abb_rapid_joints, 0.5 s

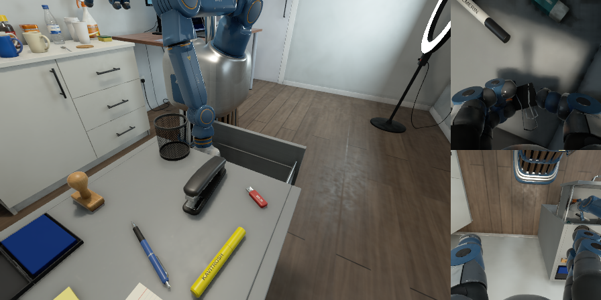R joints -19 17 4 105 -21 68 -58, 411 -91 568, 0 0 -100, 0 100 0, 115, tips 0 -72 116, 15 70 117, -15 70 117. L joints -10 86 -36 101 -15 -13 134, 433 259 68, 19 19 -96, 38 -92 -11, 23, tips 0 24 107, 15 -20 108, -16 -24 109. Torso joints 119. Camera 879 565 569, -72 -38 -58, -48 88 3
T_ROB_R: MoveAbsJ [-19.0,16.8,3.6,105.1,-21.2,67.6,-57.6], vmax, fine, tool0;
T_ROB_R: g_MoveTo 114.6;
T_ROB_R: Set_thumb [0.0,-71.6,115.7];
T_ROB_R: Set_index [15.3,70.5,117.4];
T_ROB_R: Set_middle [-15.3,70.5,117.4];
T_ROB_L: MoveAbsJ [-10.3,86.1,-35.9,100.6,-14.8,-13.5,134.3], vmax, fine, tool0;
T_ROB_L: g_MoveTo 23.1;
T_ROB_L: Set_thumb [0.0,23.6,106.9];
T_ROB_L: Set_index [15.5,-20.2,107.6];
T_ROB_L: Set_middle [-16.4,-23.9,109.2];
Set_torso [119.4];

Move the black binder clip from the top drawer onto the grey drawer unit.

T_ROB_R: MoveAbsJ [-19.0,16.8,3.6,105.2,-21.2,67.5,-57.6], vmax, fine, tool0;
T_ROB_L: MoveAbsJ [-14.0,79.3,-37.2,111.9,-14.7,-17.0,132.9], vmax, fine, tool0;
T_ROB_L: g_MoveTo 7.2;
T_ROB_L: Set_thumb [0.0,19.1,104.5];
T_ROB_L: Set_index [15.5,-18.8,107.2];
T_ROB_L: Set_middle [-14.4,-17.8,107.2];
